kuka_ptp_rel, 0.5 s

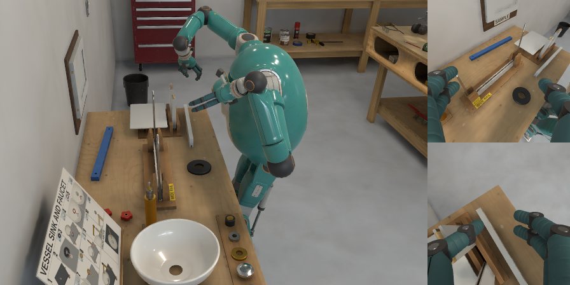R joints 98 78 -86 130 -77 107 95, 287 -323 252, -24 -45 -86, -91 41 4, 40, tips 0 -29 145, 12 28 147, -12 28 147. L joints -1 60 75 134 -59 98 -92, 242 360 433, 64 -55 -54, -66 -75 0, 109, tips 0 64 145, 12 -63 147, -12 -63 147. Torso joints 484. Base. Camera 300 1714 1069, -6 -86 -51, -100 5 3

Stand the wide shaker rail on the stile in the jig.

R: PTP_REL {A1 -2.17, A2 12.83, A3 5.68, A4 -2.77, A5 1.82, A6 -9.15, A7 -20.95}
R: GRIP(43.1)
R: SET_thumb({thumb_x 0.0, thumb_y -1.9, thumb_z 0.0})
R: SET_index({index_x 0.0, index_y 0.9, index_z 0.1})
R: SET_middle({middle_x 0.0, middle_y 1.8, middle_z 0.1})
L: PTP_REL {A1 0.01, A2 0.02, A3 -0.05, A4 0.01, A5 -0.03, A6 -0.03, A7 0.02}
L: GRIP(109.9)
